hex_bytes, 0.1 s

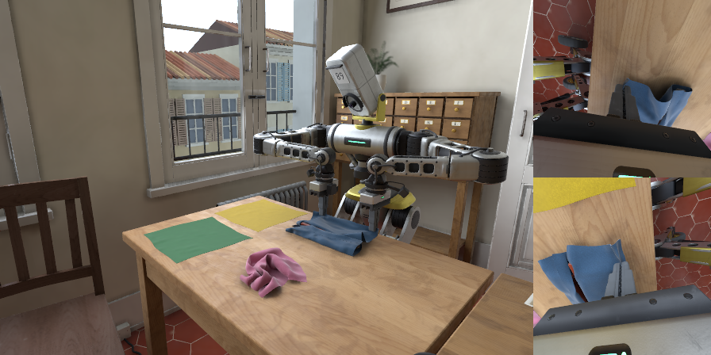R 206 424 1167, -1 100 0, 74 1 67, 2. L 345 421 1013, 0 100 0, -73 0 -68, 2. Base. Camera 1210, 0 24 97, 100 1 0

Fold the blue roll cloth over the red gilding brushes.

7FF82C85B800800800FFF8037DC85F800800800F9B800800800
